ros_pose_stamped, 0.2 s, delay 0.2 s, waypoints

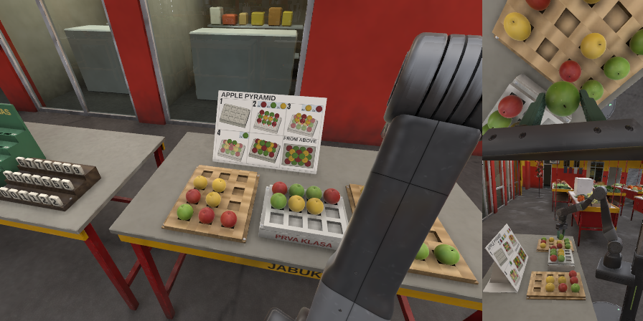R 547 -42 123, 2 8 -100, -38 -92 -8, 55. Base. Camera -96 49 626, 67 45 -59, 56 -83 0
pose: {position: {x: 0.5471, y: -0.0419, z: 0.1234}, orientation: {x: -0.981, y: 0.192, z: -0.001, w: 0.039}}
gripper: {position: 0.0550}
base: {forward: 0.0000, left: 0.0000, turn_left: 0.000}

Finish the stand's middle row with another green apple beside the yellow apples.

pose: {position: {x: 0.5131, y: 0.0438, z: 0.1234}, orientation: {x: -0.981, y: 0.192, z: 0.001, w: 0.010}}
gripper: {position: 0.0519}
base: {forward: 0.0000, left: 0.0002, turn_left: 0.000}
